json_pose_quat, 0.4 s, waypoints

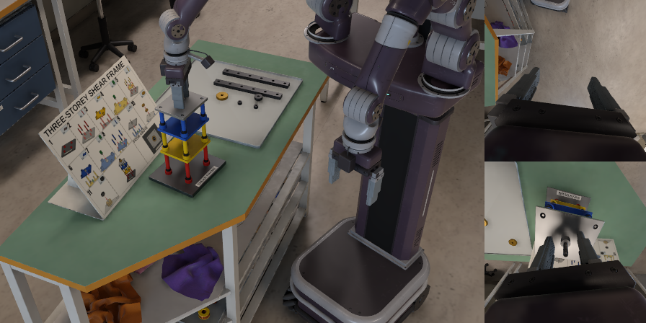R 473 -360 1050, 0 0 -100, 81 58 0, 45. L 462 213 1075, 0 0 -100, 0 100 0, 94. Base. Camera 1354 777 2031, -53 -55 -65, -70 71 -2
{"right": {"position": [0.473, -0.360, 1.050], "rotation": [0.000, 0.456, 0.890, 0.001], "gripper": 0.045}, "left": {"position": [0.462, 0.213, 1.075], "rotation": [0.001, 0.000, -1.000, -0.001], "gripper": 0.094}, "base": [0.000, 0.000, 0.000]}

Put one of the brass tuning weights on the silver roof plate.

{"right": {"position": [0.456, -0.385, 1.103], "rotation": [0.001, 0.458, 0.889, 0.001], "gripper": 0.060}, "left": {"position": [0.462, 0.214, 1.075], "rotation": [0.001, 0.000, -1.000, 0.000]}}
